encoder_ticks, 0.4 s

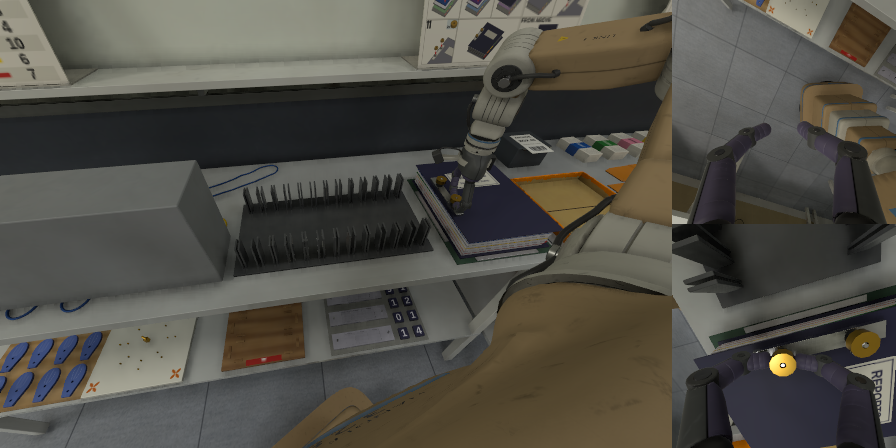R joints -15 113 3 99 -70 19 152, 296 -562 70, 0 0 -100, 70 -71 0, 22, tips 0 -21 130, 0 18 131. L joints 164 48 -144 111 -84 40 -136, 318 409 223, 0 0 -100, 0 -100 0, 30, tips 0 24 146, 0 -23 147. Torso joints 417. Base. Head -37 46. Camera 93 -49 481, 56 -41 -72, -60 -80 0
1879,3337,2083,3178,1246,2267,3781,22,0,-21,130,0,18,131,3918,2597,407,3316,1095,2505,497,30,0,24,146,0,-23,147,417,0,0,2048,1632,2570

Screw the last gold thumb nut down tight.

1889,3378,2020,3189,1315,2294,3257,31,0,-24,130,0,23,131,3917,2597,407,3315,1096,2505,496,30,0,24,146,0,-23,147,417,0,0,2048,1633,2570
